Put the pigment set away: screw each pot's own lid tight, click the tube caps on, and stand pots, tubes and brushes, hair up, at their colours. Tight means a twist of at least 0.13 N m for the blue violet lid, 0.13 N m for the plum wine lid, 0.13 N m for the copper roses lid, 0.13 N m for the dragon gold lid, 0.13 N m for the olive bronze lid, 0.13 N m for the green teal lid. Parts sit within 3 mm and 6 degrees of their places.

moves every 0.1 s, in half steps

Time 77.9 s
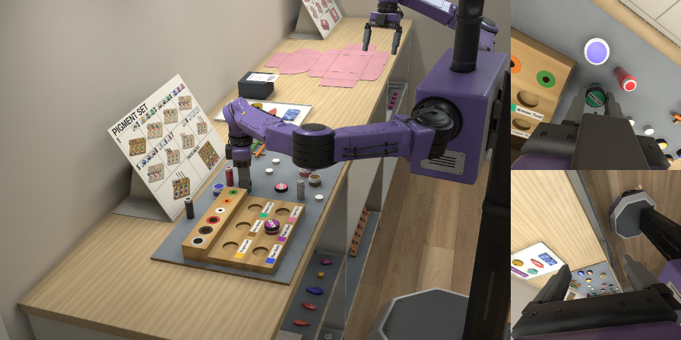C529 R601664735479592468584500446094e685650730 L483712607500600501503499600037e526648535

L500510498500656500500e498526500
L500510498498656500500e498526502
L500510500498656500500e498524504
L500510500498658500500e498524502
L500510500500658500500e498522502
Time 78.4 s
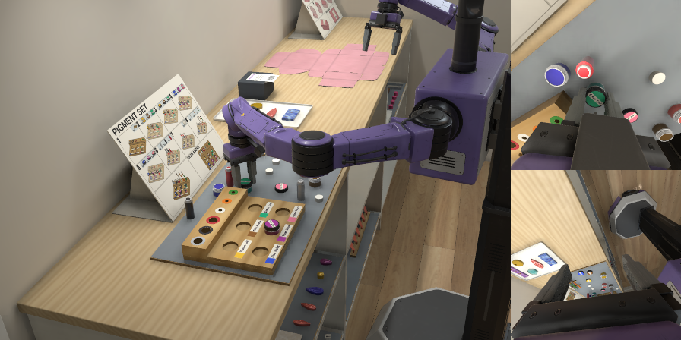C529 R601664735479592468584500446094e685650730 L483712607501600500593499536037e525653535

Re500500498 L500510500500656500500e500526500
L500510500500656500500e500524500
L500510500500656500500e500528502
L500510500500658500500e500528502
L500510500500658500500e502528498
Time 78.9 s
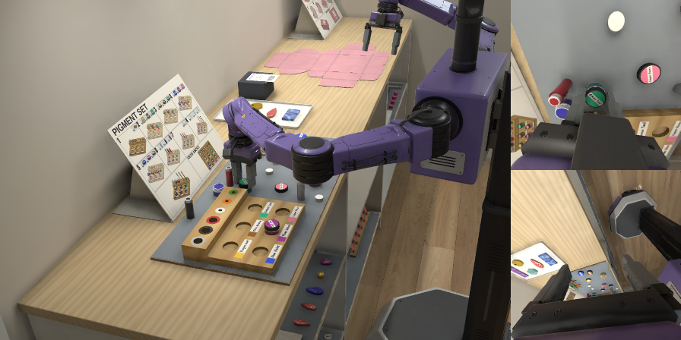C529 R601664735479592468584500446094e685650730 L483712607500600499577500436037e525657535

L500510500500656500500e502526498
L500510500498656500500e502524500
L500510500498656500500e502522500
L500510500500658500500e502526500
L500508500500656498500e502522500
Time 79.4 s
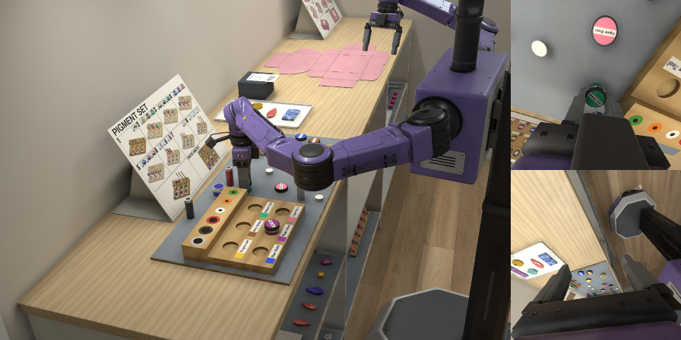C529 R601664735479592468584500446094e685650730 L483712607499600499481499402037e526661535

L500506500500656498500e504524496
L500504500500648498500
L500502500500634500500
L500502500500594500500
L500502500500554500510
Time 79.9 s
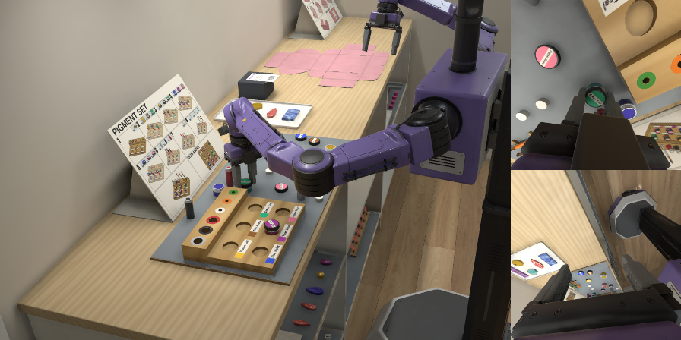C529 R601664735479592468584500446094e685650730 L483712607499600500412499453037e526664535

L500502500500524500507
hold
L500500500500502500500
L500498498500494500500
L500486498500466498500e500498500
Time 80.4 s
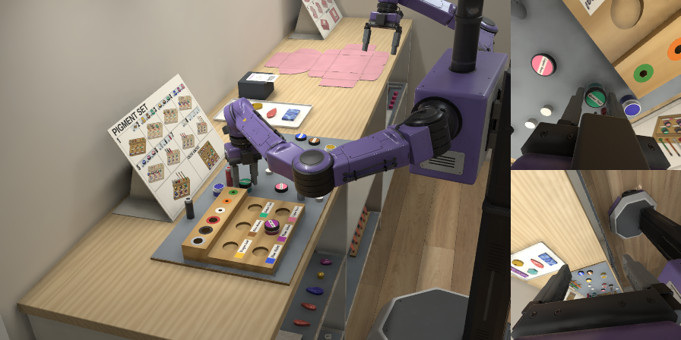C529 R601664735479592468584500446094e685650730 L483713607499600500405499467044e526665535

L500476500500432498500
L500476500500400498500
L500484500500380498472
L500492498500370500500e498478498
L500498500500364500500e498480500
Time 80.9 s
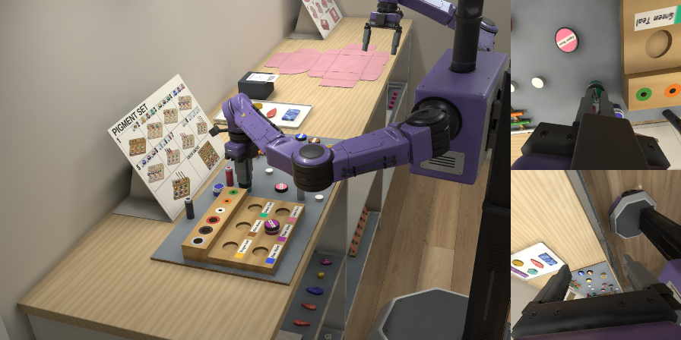C529 R601664735479592468584500446094e685650730 L483709607500600500443500418016e526661535

L500500500500362500500
L500500500500362500500e500480496
L500500500500362500500
L500500500500362500500e500482498
L500500500500362500500
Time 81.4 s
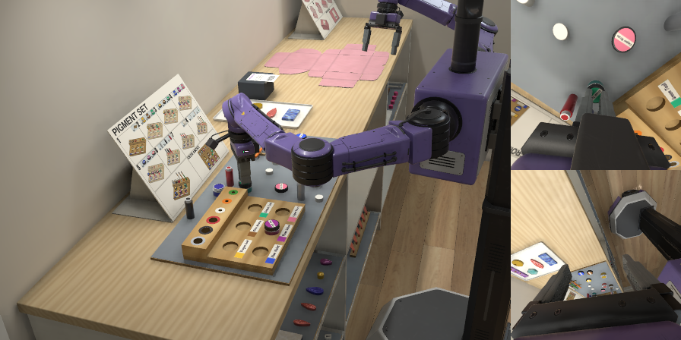C529 R601664735479592468584500446094e685650730 L483709607500600500534500406016e526657535

L500500500500362500500e500484500
L500498500500362500500
L500500500500362500500e500484500
L500502500500362500500
L500506498500374500500
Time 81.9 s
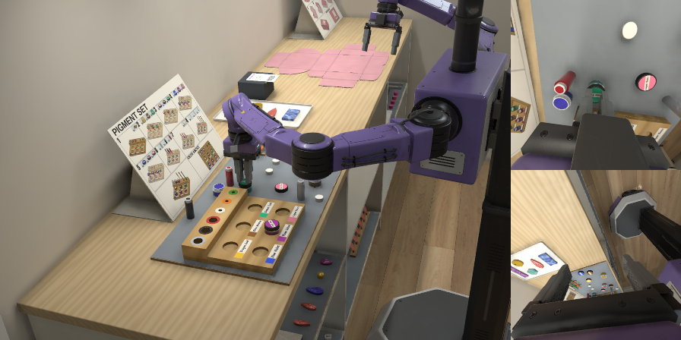C529 R601664735479592468584500446094e685650730 L483709607500600500596500473016e526653535

L500512500500434500500e500498500
L500516500500506500500e500512498
L500516500500574500500e498520500
L500518500500612500500e502524498
L500522500498634498500e502526498
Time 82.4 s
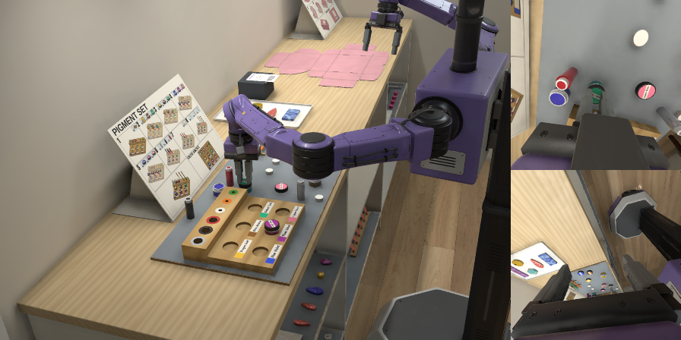C529 R602664735479592468584500446094e685650730 L483710607499600501596501472016e526654535

L500524500498642498500e502530498
L500528498498644498500e500528502
L500532498498644498500e502528498
L500534498498644498500e502534500
L500534498498646498500
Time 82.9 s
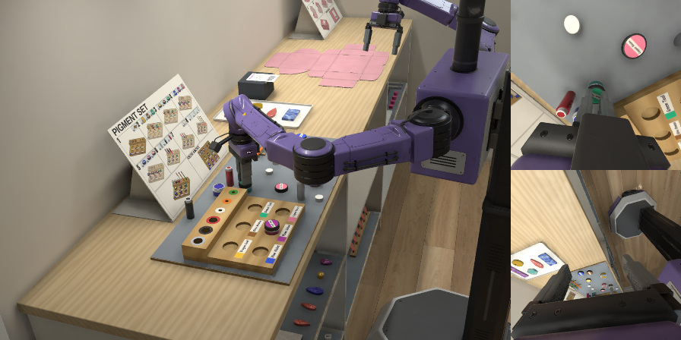C529 R602664735479592468584500446094e685650730 L483710607499600500542501409016e526658535

L500536498498646498500
L500536498498646498500e502528500
L500536498498646498500e502532502
L500534498498644498500e504534498
L500534498498640498500e504530498
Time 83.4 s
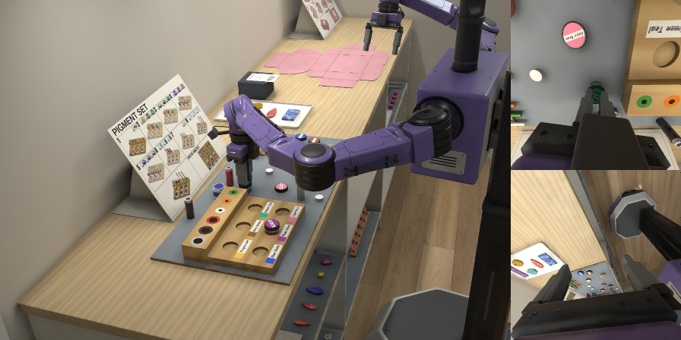C529 R602664735478592468584500446094e685650730 L483710607498600501440499420016e526661535

L498534498498630498500e504530500
L498534498498594496500
L498534498498556496500
hold
L498534496498512498500
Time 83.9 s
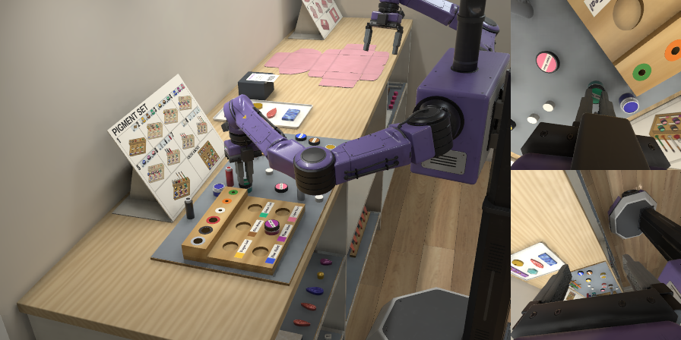C529 R602664735478592468584501446094e685650730 L483710607499600501406499466016e526664536

hold
hold
L498514496
L498496498498500498500
L498492498498488498500
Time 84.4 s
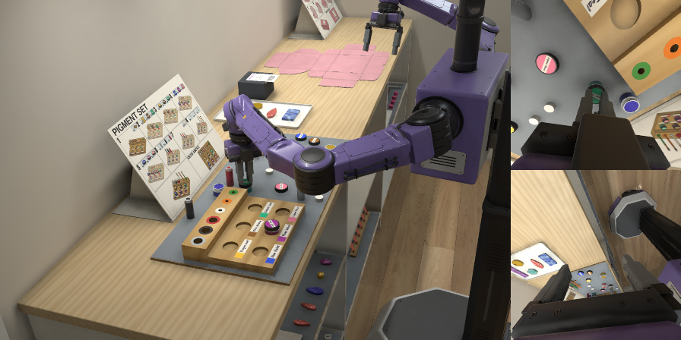C529 R602664735479592467584500446094e685650730 L483710607499600501405499468016e526663535

L500492498500476498531
L500494500500476500500
hold
hold
L500502500
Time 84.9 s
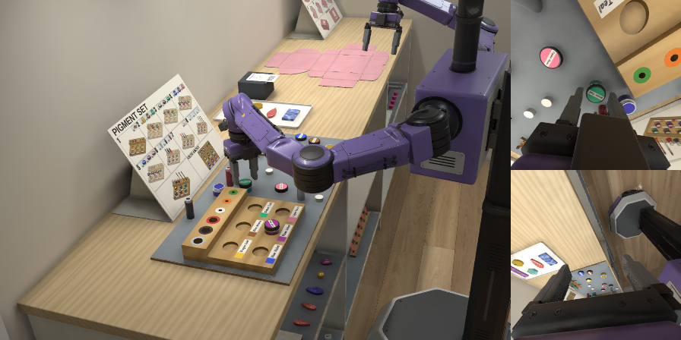C529 R601664735479592468584500446094e685650730 L483709607500600500410500457047e526662535

L500512498
L502522498
L502522498
L500514500500500500460
L498506500500500500460
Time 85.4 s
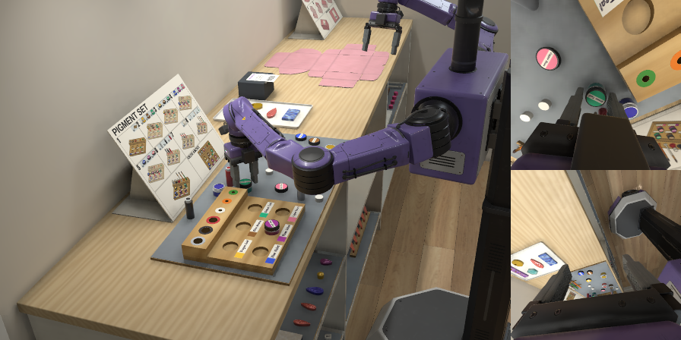C529 R601664735479592468584500446094e685650730 L483712607500600500410500457037e526663535

L500502500500500500463
hold
L500500500500496500500
L500484498500476500500e500496498
L501462494500452500500e501486494
L505432478500432500500
